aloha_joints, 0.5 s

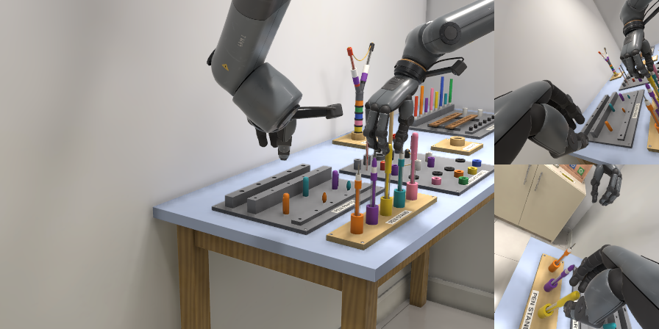R joints 2 65 -45 117 61 -34 -26, 399 -207 150, 0 0 -100, 46 89 0, 23, tips 17 27 123, 25 67 124, 6 67 124, -13 40 66. L joints 49 63 -85 93 -160 -19 -129, 487 87 207, 17 -48 -86, -50 71 -50, 14, tips 17 -32 124, 25 -62 124, 6 -62 125, -14 -63 121. Torso joints 889. Camera -12 1062 491, 48 -83 -28, -87 -50 -1
[0.849, 1.103, -1.488, 1.618, -2.787, -0.336, -2.251, 0.15, 0.017, -0.032, 0.124, 0.025, -0.062, 0.124, 0.006, -0.062, 0.125, -0.014, -0.063, 0.121, 0.034, 1.134, -0.787, 2.042, 1.073, -0.594, -0.451, 0.24, 0.017, 0.027, 0.123, 0.025, 0.067, 0.124, 0.006, 0.067, 0.124, -0.013, 0.040, 0.066, 0.889]

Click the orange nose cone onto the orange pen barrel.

[0.850, 1.101, -1.490, 1.614, -2.787, -0.338, -2.249, 0.14, 0.017, -0.031, 0.123, 0.025, -0.062, 0.125, 0.006, -0.063, 0.125, -0.014, -0.062, 0.121, 0.139, 1.120, -0.754, 1.997, 1.144, -0.658, -0.425, 0.21, 0.017, 0.030, 0.123, 0.025, 0.065, 0.124, 0.006, 0.065, 0.124, -0.013, 0.040, 0.065, 0.889]
